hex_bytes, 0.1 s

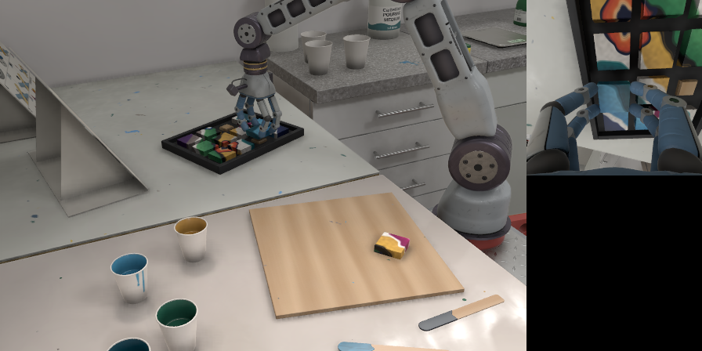R -37 538 1292, 0 100 1, -69 0 72, 44, tips 18 -30 146, 18 30 147, -18 30 146, -18 -30 146. Camera 1484, -2 47 88, 100 5 0

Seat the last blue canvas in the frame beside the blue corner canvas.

800801841800800800C47800800800800800800800800800800800800
